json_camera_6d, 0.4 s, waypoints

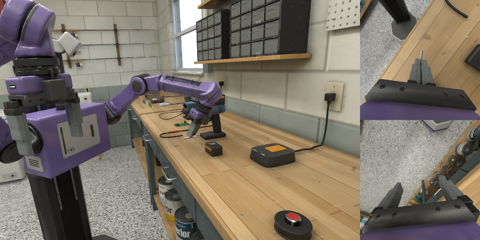R -248 37 425, 6 97 25, 45 -25 86, 94. L 51 63 973, -36 84 40, 70 -3 71, 6. Camera 383, -6 -97 -25
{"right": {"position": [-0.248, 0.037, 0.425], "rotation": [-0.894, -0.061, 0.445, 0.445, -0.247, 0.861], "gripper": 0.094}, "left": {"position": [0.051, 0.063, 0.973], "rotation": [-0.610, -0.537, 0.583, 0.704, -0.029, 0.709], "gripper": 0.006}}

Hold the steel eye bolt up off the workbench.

{"right": {"position": [-0.248, 0.037, 0.425], "rotation": [-0.894, -0.061, 0.445, 0.445, -0.246, 0.861], "gripper": 0.094}, "left": {"position": [0.016, 0.105, 0.992], "rotation": [-0.741, -0.668, 0.072, 0.301, -0.234, 0.925], "gripper": 0.000}}
